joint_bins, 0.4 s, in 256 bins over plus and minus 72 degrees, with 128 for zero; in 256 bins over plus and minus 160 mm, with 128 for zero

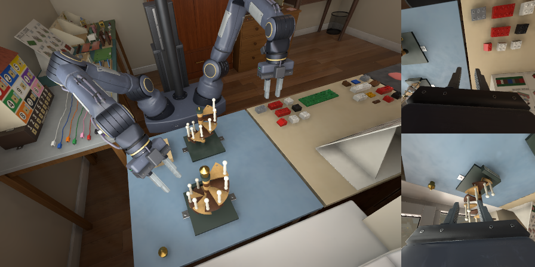R joints 26 36 47 81 -35 47 -16, 624 -161 888, 47 37 -80, -61 79 1, 43. L joints 36 3 37 99 -21 69 -6, 425 289 923, 20 -4 -98, 20 98 0, 32. Torso joints 329. Base. Camera 919 -126 1363, -67 16 -72, 32 94 -9

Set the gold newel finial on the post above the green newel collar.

123 149 121 97 125 133 118 99 128 128 128 128 128 128 128 73 128 128 128 128
